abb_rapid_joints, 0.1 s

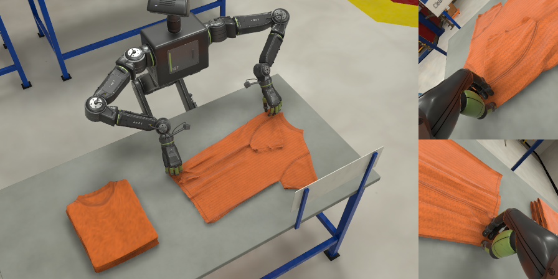R joints 84 60 -101 114 46 -64 78, 489 -258 19, -4 2 -100, 99 -16 -4, 7, tips 15 36 124, 21 58 125, 4 57 125, -13 53 122, -28 55 109. L joints 102 75 -124 129 -137 57 -104, 408 299 20, -5 -1 -100, -100 -8 5, 13, tips 15 -32 125, 21 -61 126, 4 -61 125, -13 -61 121, -27 -63 110. Torso joints 354. Base. Camera 1654 -742 1721, -56 31 -77, 50 86 -1
T_ROB_R: MoveAbsJ [84.1,60.0,-101.0,114.5,45.8,-64.3,77.7], vmax, fine, tool0;
T_ROB_R: g_MoveTo 6.7;
T_ROB_R: Set_thumb [15.3,35.8,123.5];
T_ROB_R: Set_index [21.1,57.5,125.3];
T_ROB_R: Set_middle [4.2,57.4,124.8];
T_ROB_R: Set_ring [-12.7,52.6,121.9];
T_ROB_R: Set_little [-28.0,55.0,109.1];
T_ROB_L: MoveAbsJ [102.2,75.0,-124.2,128.9,-137.0,57.1,-104.2], vmax, fine, tool0;
T_ROB_L: g_MoveTo 13.2;
T_ROB_L: Set_thumb [14.9,-32.4,124.9];
T_ROB_L: Set_index [21.2,-60.8,125.5];
T_ROB_L: Set_middle [3.7,-60.6,124.9];
T_ROB_L: Set_ring [-12.8,-60.8,121.4];
T_ROB_L: Set_little [-27.4,-62.8,109.6];
Set_torso [354.0];
Set_base [0.0,0.0,0.0];

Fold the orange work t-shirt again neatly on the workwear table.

T_ROB_R: MoveAbsJ [83.6,60.5,-101.2,117.5,44.4,-66.8,80.3], vmax, fine, tool0;
T_ROB_R: g_MoveTo 6.6;
T_ROB_R: Set_thumb [15.5,36.3,123.4];
T_ROB_R: Set_index [21.1,57.1,125.2];
T_ROB_R: Set_middle [4.1,57.3,124.9];
T_ROB_R: Set_ring [-12.7,53.0,121.8];
T_ROB_R: Set_little [-28.0,55.5,109.1];
T_ROB_L: MoveAbsJ [98.8,76.6,-120.2,128.1,-136.0,56.3,-107.9], vmax, fine, tool0;
T_ROB_L: g_MoveTo 13.5;
T_ROB_L: Set_thumb [14.8,-32.5,124.9];
T_ROB_L: Set_middle [3.6,-60.9,124.8];
T_ROB_L: Set_ring [-12.7,-60.9,121.3];
T_ROB_L: Set_little [-27.3,-62.9,109.6];
